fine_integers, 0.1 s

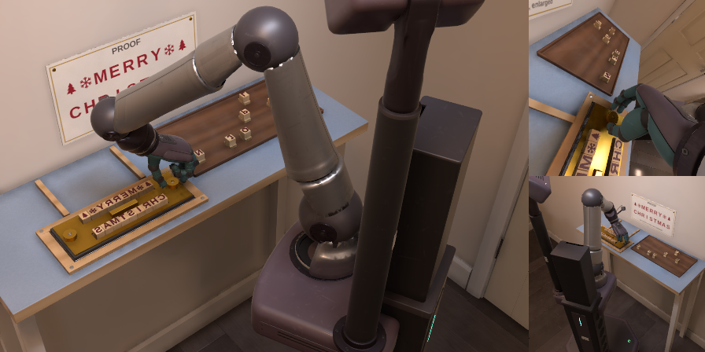R 420 -39 39, 0 0 -100, -51 -86 0, 27, tips 15 26 124, 24 68 125, 6 68 125, -10 40 66, -21 39 59. Base. Camera -205 874 1013, 31 -68 -66, -90 -43 2
41990,-3877,3937,-30257,8314,-21,2726,1520,2579,12425,2423,6793,12526,641,6817,12499,-969,4019,6561,-2111,3884,5944,0,0,0

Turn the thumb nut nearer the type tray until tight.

41964,-3850,4147,-31360,-1100,13,2736,1538,2579,12428,2421,6800,12524,636,6746,12495,-979,4011,6554,-2084,3885,5955,1,13,0
